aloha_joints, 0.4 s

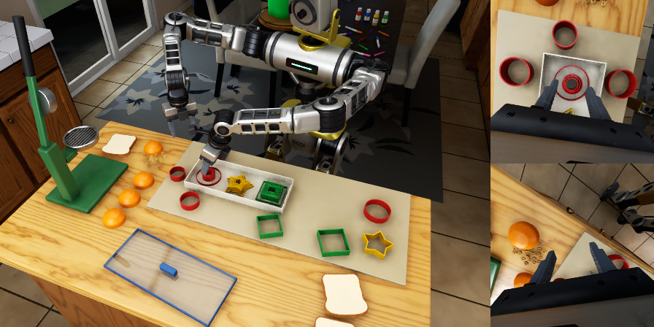R joints 115 66 -121 113 -84 79 -14, 399 -310 1018, 1 0 -100, -84 54 0, 64. L joints 95 -2 -102 66 -75 62 -17, 488 -127 1014, 5 -33 -94, -99 -14 0, 52. Torso joints 479. Base. Camera 1139 438 1843, -60 -39 -69, -54 84 -1
[1.651, -0.027, -1.778, 1.152, -1.310, 1.088, -0.305, 0.48, 2.009, 1.156, -2.118, 1.964, -1.468, 1.372, -0.250, 0.58, 0.479, 0.000, 0.000, 0.000]

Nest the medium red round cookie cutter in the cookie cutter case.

[1.703, 0.080, -1.837, 1.229, -1.303, 1.127, -0.198, 0.71, 1.903, 0.897, -2.062, 1.702, -1.394, 1.320, -0.268, 0.58, 0.480, 0.000, 0.000, 0.000]
